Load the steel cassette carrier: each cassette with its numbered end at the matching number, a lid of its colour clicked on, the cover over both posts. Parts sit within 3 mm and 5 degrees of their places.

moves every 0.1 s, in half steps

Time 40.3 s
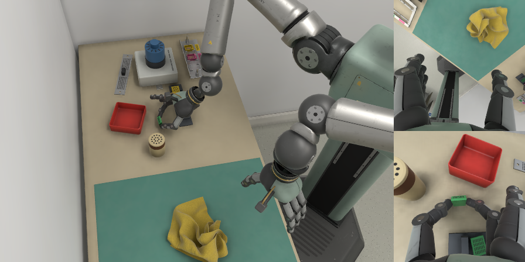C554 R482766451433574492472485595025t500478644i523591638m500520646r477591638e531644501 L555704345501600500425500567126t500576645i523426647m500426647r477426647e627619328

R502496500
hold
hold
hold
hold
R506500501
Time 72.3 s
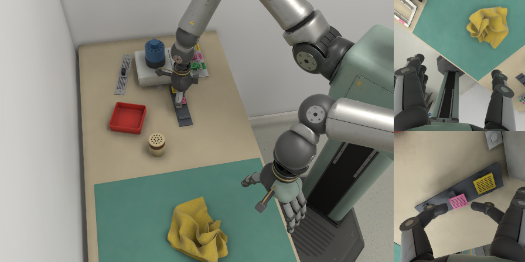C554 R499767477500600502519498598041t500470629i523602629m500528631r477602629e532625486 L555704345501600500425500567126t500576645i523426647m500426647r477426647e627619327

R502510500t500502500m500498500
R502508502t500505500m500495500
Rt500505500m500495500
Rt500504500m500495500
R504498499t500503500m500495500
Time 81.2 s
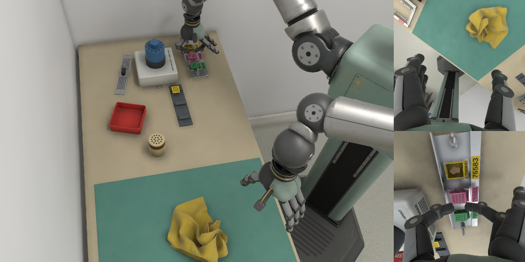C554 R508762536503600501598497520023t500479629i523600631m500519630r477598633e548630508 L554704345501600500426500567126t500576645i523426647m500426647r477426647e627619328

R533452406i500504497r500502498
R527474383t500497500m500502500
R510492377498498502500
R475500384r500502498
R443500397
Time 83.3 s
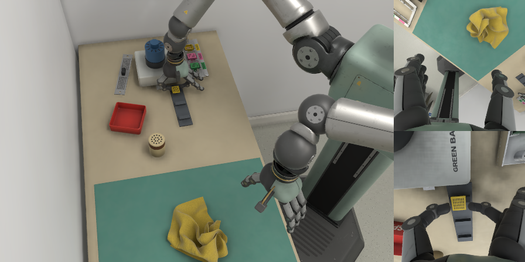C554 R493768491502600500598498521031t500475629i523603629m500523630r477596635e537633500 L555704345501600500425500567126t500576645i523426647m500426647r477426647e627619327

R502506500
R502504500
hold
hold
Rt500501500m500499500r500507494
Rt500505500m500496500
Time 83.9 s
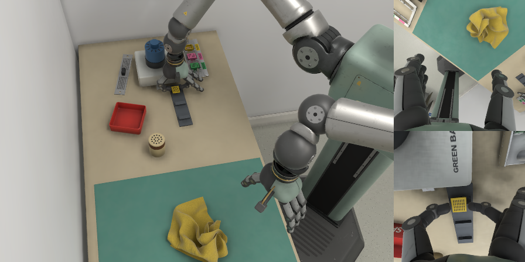C554 R493769491502600500598498521031t500475629i523603629m500523630r477596635e536634500 L555704345501600500425500567126t500576645i523426647m500426647r477426647e627619327

Rm500495500
Rt500505500m500495500
Rm500496500
Rt500500499m500500501
Ri500499501m500497499r500501499
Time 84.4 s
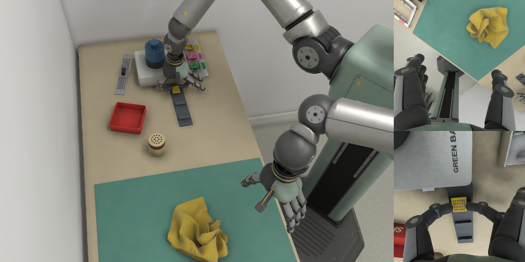C554 R493769491502600500598498521022t500479629i523603629m500519631r477601631e536634500 L555704345501600500425500567126t500576645i523426647m500426647r477426647e627619327

Ri500496504m500496498r500498502
Rt500502499i500494505m500495498r500496503
Ri500494505r500496504
Ri500495504r500496503
Ri500494504r500496503
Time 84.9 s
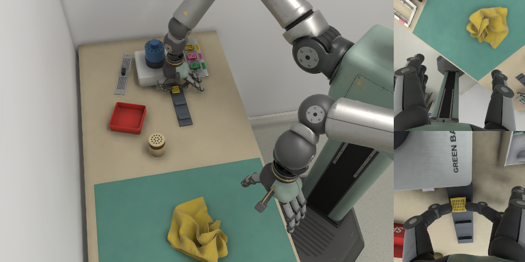C554 R493769491502600500598498521022t500478629i523597634m500518631r477597634e536634500 L555704345501600500425500567126t500576645i523426647m500426647r477426647e627619327

Rr500498502
Ri500496503
R502490502i500495503
R504480499
R507474491500488500500
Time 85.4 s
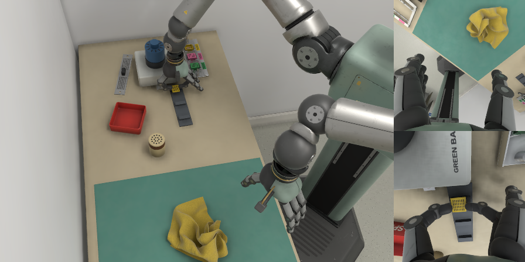C554 R493768491502600500598498521022t500478629i523590639m500518631r477594637e537632500 L554704345501600500425500567126t500576645i523426647m500426647r477426647e627619327

R509474478500470500500i500498501r500499501
R513482468500450500500
R516492459500434500500
R514498460500432500500
R515500461500436502500
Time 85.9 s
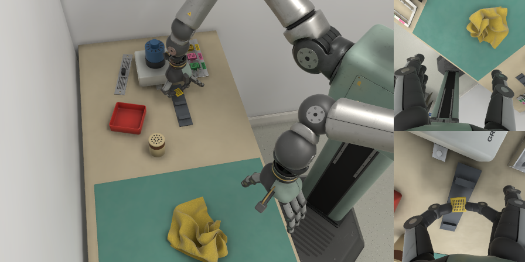C554 R496764482502600501577498564022t500478629i523587640m500518631r477593637e536628495 L555704345501600500425500567126t500576645i523426647m500426647r477426647e627619327

R513502466500448502500
R512506472500462500500
R508512485500480500500
R503516495
R502510500498498500500
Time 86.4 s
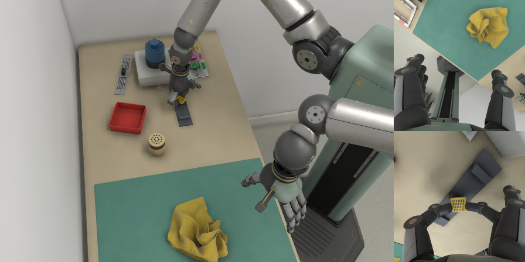C554 R498767476501600502554498584022t500478629i523587640m500518631r477593637e534629492 L555704345501600500425500567126t500576645i523426647m500426647r477426647e627619328

hold
hold
R504498499
hold
R502502500
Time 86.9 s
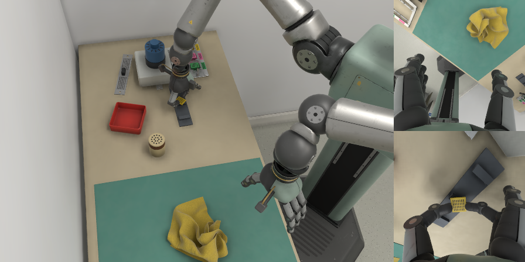C554 R498767476501600501554499584022t500478629i523587640m500518631r477593637e534629492 L555704345501600500425500567126t500576645i523426647m500426647r477426647e627619327

R502506502
R502506502
R502504500
R502504500
R502504500
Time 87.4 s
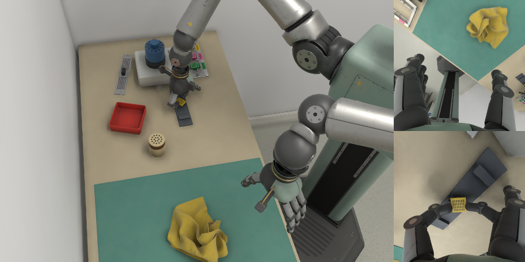C554 R498769476501600501554499584022t500478629i523587640m500518631r477593637e533630493 L555704345501600500425500567126t500576645i523426647m500426647r477426647e627619327

R502498500
hold
hold
hold
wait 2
Rm500498500
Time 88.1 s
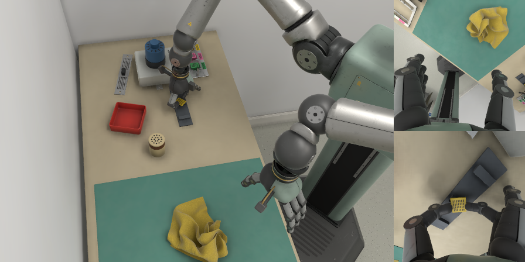C554 R497769476501600501554499584022t500478629i523587640m500518631r477593637e533630493 L555704345501600500425500567126t500576645i523426647m500426647r477426647e627619327

R502500502t500501500m500499500
Rt500499500m500501500
hold
Rt500498500m500502500
Rt500498500m500502500
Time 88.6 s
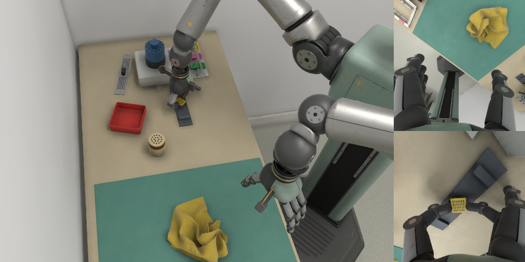C554 R497769476501600501554499584024t500477629i523587640m500519631r477593637e533631493 L555704345501600500425500567126t500576645i523426647m500426647r477426647e627619327

R504496499t500496500m500504500
R504492499t500499500i500506496m500502500r500504497
R502482500t500496500i500511493m500504500r500506495
R502476502502506500500i500511492m500504500r500508494
R502480502502530502500i500509493m500504500r500504496
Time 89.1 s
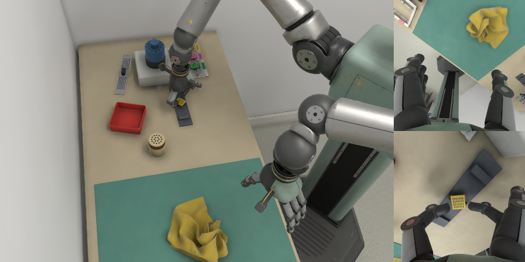C554 R497766476501600502558498581033t500474629i523597634m500524631r477598633e534628492 L555704345501600500425500567126t500576645i523426647m500426647r477426647e627619327

R504488499503556504500i500506495r500504496
R504492499503580504500r500504496
R502490498505598503500
R502490500506606501500i500501499
R502490500506606501500
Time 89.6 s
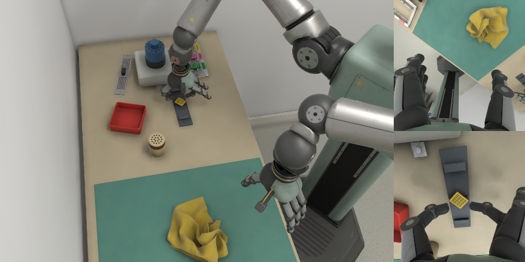C554 R498764476501600506599498511036t500472629i523602630m500526631r477602629e536630497 L555704345501600500425500567126t500576645i523426647m500426647r477426647e627619327

R502492500506598499500
R502492500506588497500
R502494498504570499500
R502498500504552499500
R502508500502528500500
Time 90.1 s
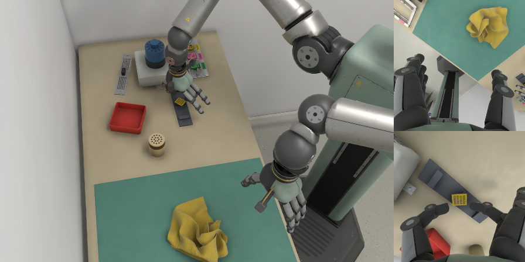C554 R497763476507599508585498447036t500472629i523602629m500526631r477602629e535635500 L555704345501600500425500567126t500576645i523426647m500426647r477426647e627619327

R502516500500510500500
R502510500
R502502500
R504498499
hold
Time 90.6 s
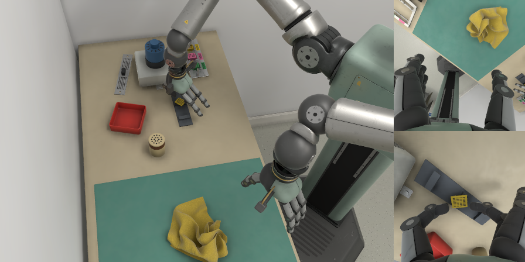C554 R498766476507599507584498445036t500472629i523602629m500526631r477602629e534637500 L555704345501600500425500567126t500576645i523426647m500426647r477426647e627619327

hold
R504504499
R504512499
R504514499
R504510499t500502500m500498500
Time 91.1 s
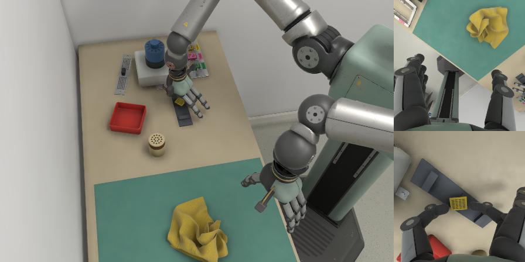C554 R498768476507599507584498445036t500472629i523602629m500526631r477602629e533639500 L555704345501600500425500567126t500576645i523426647m500426647r477426647e627619327

R502504502t500505500m500495500
R502502502t500505500m500495500
Rt500504500m500495500
Rt500503500
Rt500499500m500499500
Rt500499499i500499501m500497498r500499501
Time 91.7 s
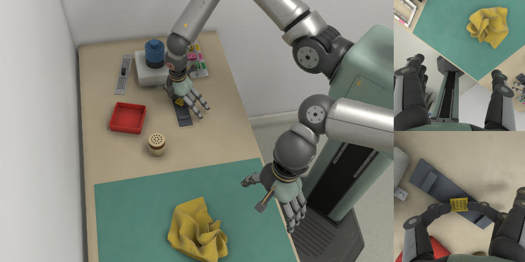C554 R498769476507599507584498445027t500476629i523602629m500521631r477602629e533639500 L555704345501600500425500567126t500576645i523426647m500426647r477426647e627619327

R504496499t500500499i500494505m500495498r500497503
R504486499t500502499m500495498r500495504
R504474501i500494505r500494505
R508454511500496500500i500494505r500494505
R516438526500490500500i500493505r500494505
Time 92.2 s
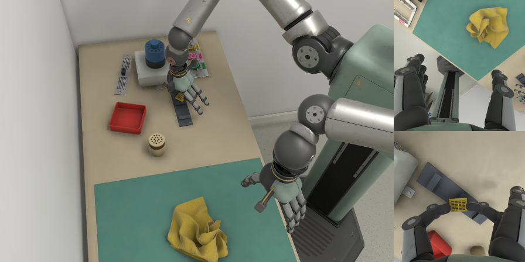C554 R499762477507599508585498447027t500475629i523595636m500519630r477596635e536635500 L554704345501600500425500567126t500576645i523426647m500426647r477426647e627619327

R534442556500484500500t500503499r500493505
R551458586500476500500
R557478603500470500500i500497502m500496499
R556492609500464500500i500497502r500497502e545462502
R545498613500462500500
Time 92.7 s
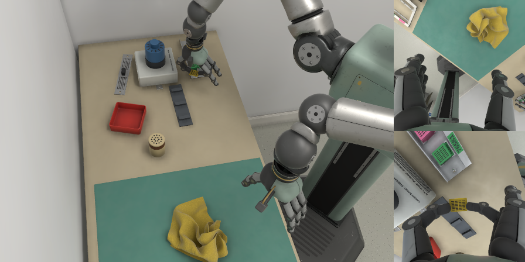C554 R512754502505599509596498472027t500475629i523588640m500520631r477589639e551620501 L555704345501600500425500567126t500576645i523426647m500426647r477426647e627619327

R529498617500460500500
R509498620500460500500
R493498620502462500500
R479500620502464500500
R468502616500466500500
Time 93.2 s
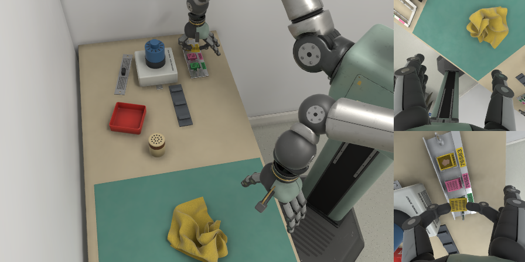C554 R511754532502599510600498504027t500475629i523588640m500520631r477588640e553620503 L555704345501600500425500567126t500576645i523426647m500426647r477426647e627619327

R467512604500472500500
R470522587502480502500
R480534557502486502500
R492542527
R499536508500498502500
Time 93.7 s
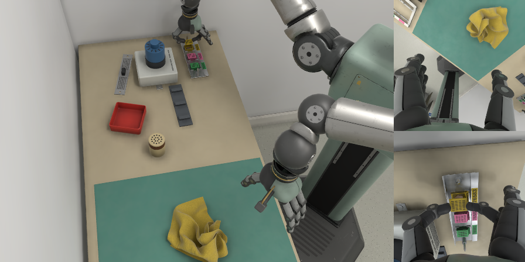C554 R504762552501599510598497521027t500475629i523587641m500520631r477588640e546633508 L555704345501600500425500567126t500576645i523426647m500426647r477426647e627619327

R502524500
hold
hold
hold
R502500502
R504504501500500502500
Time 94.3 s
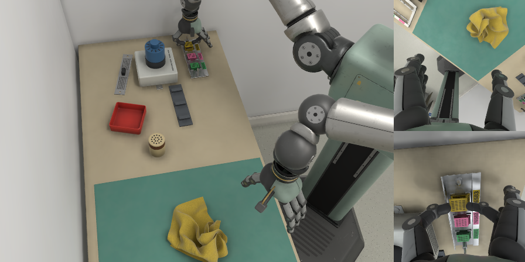C554 R504766552500599510598498522027t500475629i523587641m500520631r477588640e545635509 L555704345501600500425500567126t500576645i523426647m500426647r477426647e627619327

R504506501498500502500
R504506501
R504506499
R502506500
R502506500
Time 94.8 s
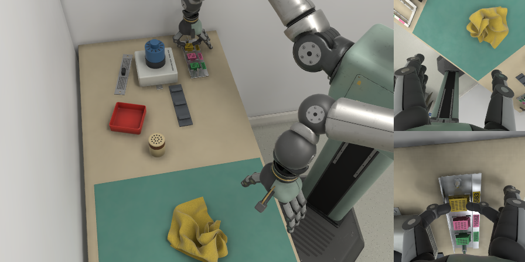C554 R505768552499600510598499522027t500475629i523587641m500520631r477588640e545637510 L555704345501600500425500567126t500576645i523426647m500426647r477426647e627619327

R502506500
hold
R502500500
R502498500
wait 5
Rt500502499m500498499
R502500500t500501500m500499500
Rt500499500m500501500
hold
Rt500498500m500502500
Rt500497500m500502500
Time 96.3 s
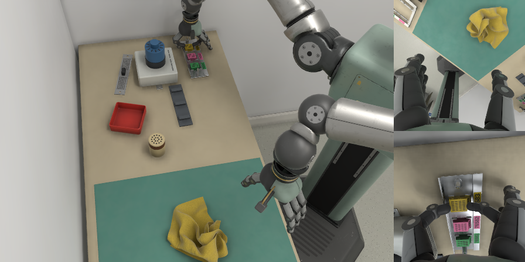C554 R504769552499600510598499522028t500475629i523587641m500521631r477588640e544637510 L555704345501600500425500567126t500576645i523426647m500426647r477426647e627619327

R502498500t500494501m500504500
R502494500t500493501
R502490500t500493501m500503500
R502486502t500504500i500515489m500498500r500515489
R502488502498500498500t500510500m500493500
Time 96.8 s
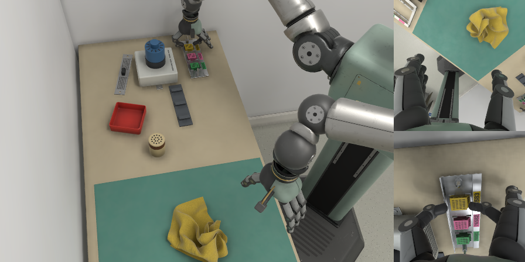C554 R504767552499600510598499522037t500470629i523590639m500524631r477591639e545636510 L555704345501600500425500567126t500576645i523426647m500426647r477426647e627619327

R504492499493500497500t500508500m500490500
R502496500489500496500t500508500m500495500
R502498500489500494500t500508500m500495500
R502498502491502495500t500498499m500498499
R502498502493502497500t500499498i500498501m500495498r500498502
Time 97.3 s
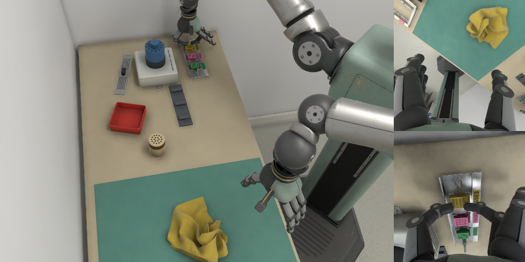C554 R504766552503600501598497521018t500480629i523602630m500515630r477602630e544638510 L554704345501600500425500567126t500576645i523426647m500426647r477426647e627619327

R504502499t500500499i500501499m500497500r500500499
R504506499t500505500i500501499
R502510500
R502514500t500506500
R502514500t500501499m500498499r500503497
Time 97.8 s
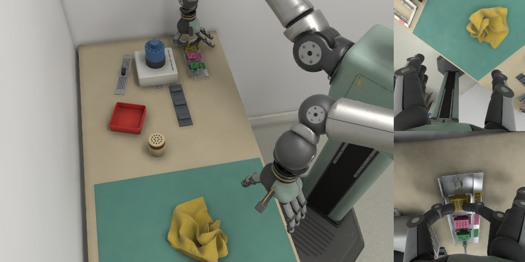C554 R504768552503600501598497521011t500484628i523602629m500512630r477598633e544640511 L555704345501600500425500567126t500576645i523426647m500426647r477426647e627619327

R504518499t500501499i500495504m500496498r500501499
R504524499i500494505r500499501
R504528499i500494505r500498502
Rt500500502i500494505r500498501
Ri500494505r500498501
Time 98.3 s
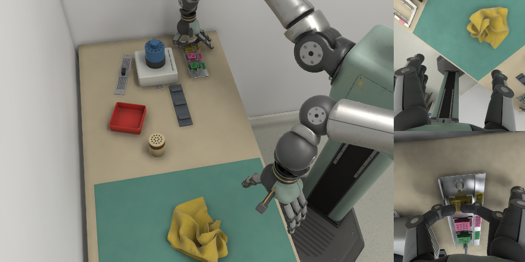C554 R504770552503600501598497521007t500484625i523596635m500508626r477595635e543642511 L555705344500600501425500567126t500576645i523426647m500426647r477426647e627619328

hold
Ri500498502r500495503
Ri500500499m500501503r500495504
R508510499t500498504i500503497m500503504r500499501
R508496499t500497504m500507504r500507495
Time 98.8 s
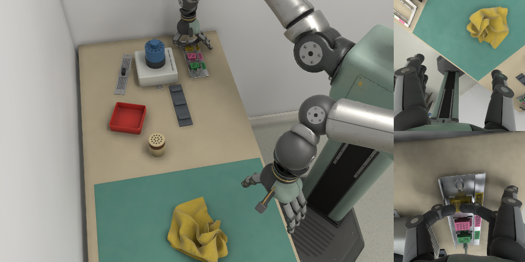C554 R504769552503600501598497521006t500485625i523590639m500508627r477591638e543642511 L555705345501600500425500567126t500576645i523426647m500426647r477426647e627619328

R506470499t500496504i500512490m500510504r500509493
R502444498t500496503m500510503r500509492
R486444488r500507494
R472466478i500507494m500502501
R473490480
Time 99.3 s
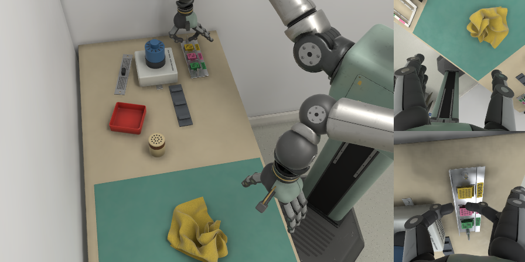C554 R500760549504600501598496521020t500481629i523599633m500518631r477603629e544635508 L555704345500600500425500567126t500576645i523426647m500426647r477426647e627619327

R480502489i500503498
Ri500504496
Ri500503497
Ri500502498
hold
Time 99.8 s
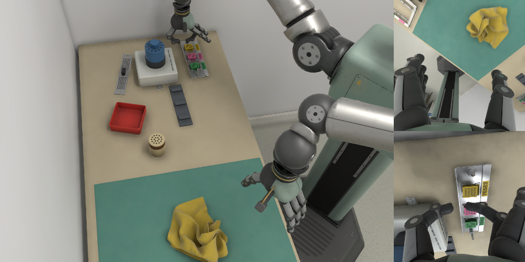C554 R498760548504600500598496521021t500480629i523602629m500518631r477603629e543636508 L555704345501600500425500567126t500576645i523426647m500426647r477426647e627619327

hold
Rt500494507m500506506
Rt500479516m500523515
Rt500458517m500543516
Rt500453510m500548509
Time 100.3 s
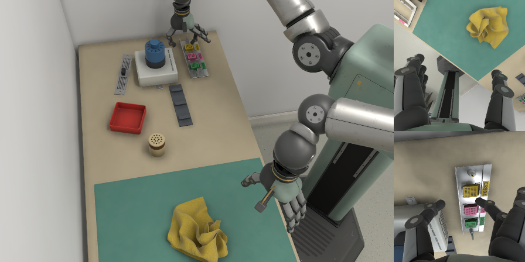C554 R498761548504600500598496521077t500454646i523603629m500549648r477603629e543636508 L555704345501600500425500567126t500576645i523426647m500426647r477426647e627619327

Rt500466503
R502498500t500481499m500517498
Rt500489498
hold
Rt500499499m500499500
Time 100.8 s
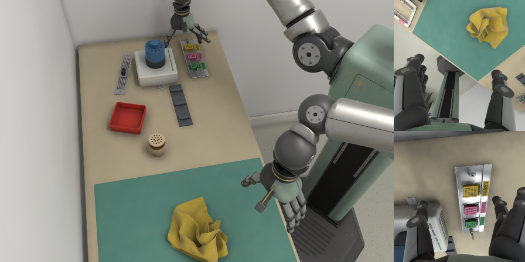C554 R498761548504600500598496521126t500425646i523603629m500574647r477603629e543636508 L555704345501600500425500567126t500576645i523426647m500426647r477426647e627619327

R502490500500498500500t500505499m500495500
R502478500t500508499m500492499
R504460497500494500500t500510499m500490499
R503442495500490500500t500510499m500490499
R501424492500486500500t500509500m500490500
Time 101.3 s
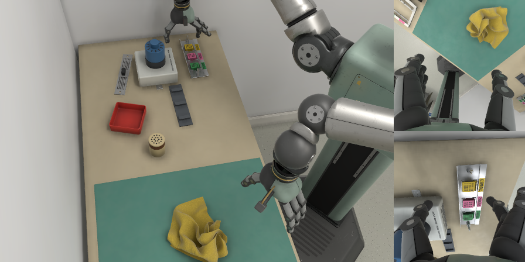C554 R498751547504600501596496527105t500437645i523603629m500560646r477603629e545630505 L555704345501600500425500567126t500576645i523426647m500426647r477426647e627619327

R500410484500482500500t500507500m500490500
R498402470500478500500t500506500m500489500
R493404454500474500500t500506499m500488500
R489418437500470500500t500507499m500488500
R484438419500468500500t500508499m500488500
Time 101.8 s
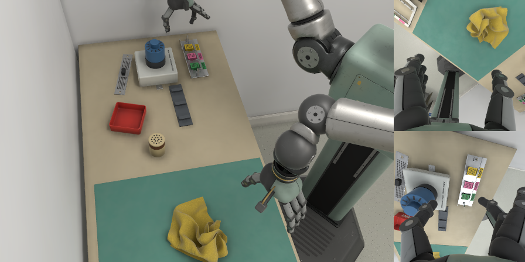C554 R496729537503600502588496546082t500446645i523603629m500545646r477603629e550613493 L555704345501600500425500567126t500576645i523426647m500426647r477426647e627619327

R478462408498466500500t500508500m500488500
R476482402498464500500t500509500m500488500
R464494406500464500500t500509500m500488500
R449498412500464500500t500509500m500490500
R428498434500464500500t500509500m500495500
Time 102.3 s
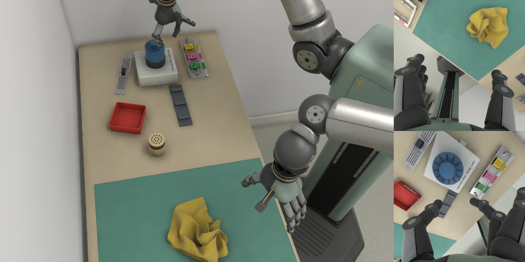C554 R484724510503600504565495576052t500458645i523603629m500527647r477603629e547607479 L555704345501600500425500567126t500576645i523426647m500426647r477426647e627619327

R413498458500464500500t500510500m500497500
R403498486498464500500t500511500
R400500507498464502500t500511500
R400510521500464502500t500502500i500498501m500494499r500498502
R407522526500466502500t500501500i500501500m500499500r500499500
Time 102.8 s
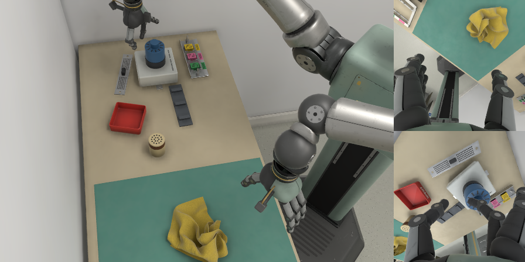C554 R456726509502600504536495593037t500469645i523601630m500523646r477603629e530620475 L555704345500600500425500567126t500576645i523426647m500426647r477426647e627619327

R419548524500468502500t500502500
R432570520500470502500t500502500i500501499m500499500
R452586515500474502500t500505499i500497503m500494499r500498502
R469592509500476502500t500502500i500500501m500501500r500501500
R484586504500482502500t500503500
